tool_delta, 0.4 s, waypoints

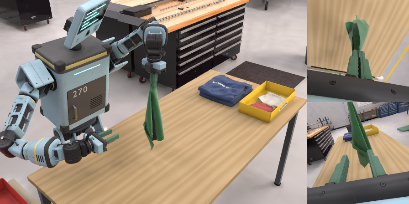R -201 844 1150, 72 7 69, 69 2 -72, 40. L -15 689 1329, -4 100 -7, 75 -1 -67, 2. Base. Camera 1138, -1 51 86, 100 2 0

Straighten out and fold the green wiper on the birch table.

L500500500500500500498 B500500500
